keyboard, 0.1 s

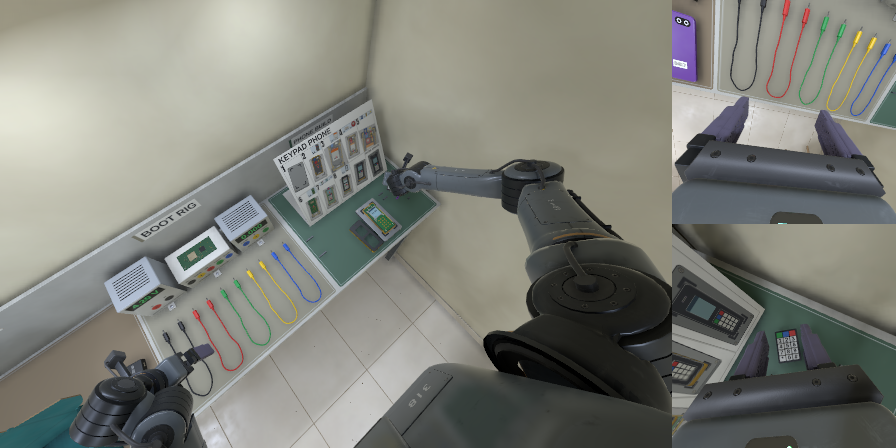R 237 840 579, 14 77 62, 97 0 -23, 46. L -341 663 -70, 0 99 16, 71 -11 70, 94. Base. Head -40 66. Camera 890, 0 91 41, 100 0 0

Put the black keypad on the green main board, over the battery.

R> f3
